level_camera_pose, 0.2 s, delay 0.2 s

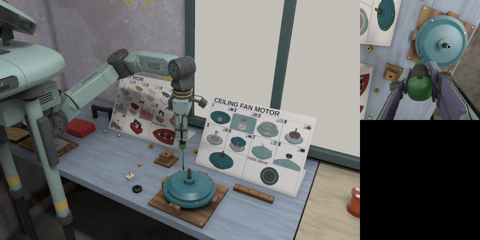R 2 561 953, 0 100 0, -21 0 -98, 31. Base. Camera 1569, -1 47 88, 100 2 0
R500640488500600500479500402031 B500500500

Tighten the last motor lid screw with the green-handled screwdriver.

R500640488500600500570500429022
